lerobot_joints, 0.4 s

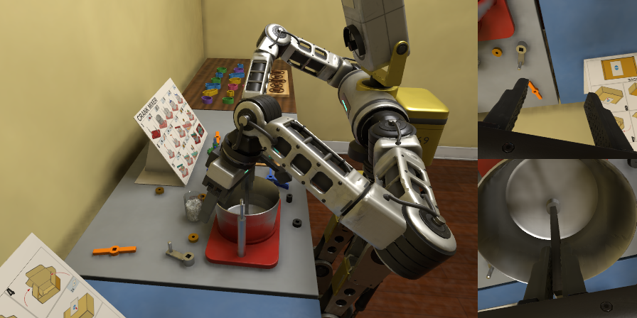R joints 116 -3 -117 94 -60 48 -6, 368 123 159, 1 26 -97, -100 2 0, 10. L joints 79 83 -52 114 90 -96 8, 408 391 297, 37 -2 -93, 34 93 11, 64. Torso joints 467. Base. Camera 306 887 705, 9 -85 -52, -99 -11 0
{"right_j1.pos": 116.3, "right_j2.pos": -3.1, "right_j3.pos": -117.1, "right_j4.pos": 93.7, "right_j5.pos": -60.4, "right_j6.pos": 47.8, "right_j7.pos": -6.2, "right_grip.pos": 9, "left_j1.pos": 79.4, "left_j2.pos": 83.4, "left_j3.pos": -52.1, "left_j4.pos": 113.6, "left_j5.pos": 90.2, "left_j6.pos": -96.0, "left_j7.pos": 8.2, "left_grip.pos": 58, "t1.pos": 466.8, "forward.pos": 0.0, "left.pos": 0.0, "turn_left.pos": 0.0}

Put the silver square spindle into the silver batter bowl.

{"right_j1.pos": 115.9, "right_j2.pos": -3.3, "right_j3.pos": -117.5, "right_j4.pos": 93.6, "right_j5.pos": -60.8, "right_j6.pos": 47.3, "right_j7.pos": -6.1, "right_grip.pos": 0, "left_j1.pos": 79.4, "left_j2.pos": 83.4, "left_j3.pos": -52.1, "left_j4.pos": 113.6, "left_j5.pos": 90.2, "left_j6.pos": -95.9, "left_j7.pos": 8.3, "left_grip.pos": 58, "t1.pos": 466.9, "forward.pos": -0.1, "left.pos": 0.0, "turn_left.pos": 0.0}
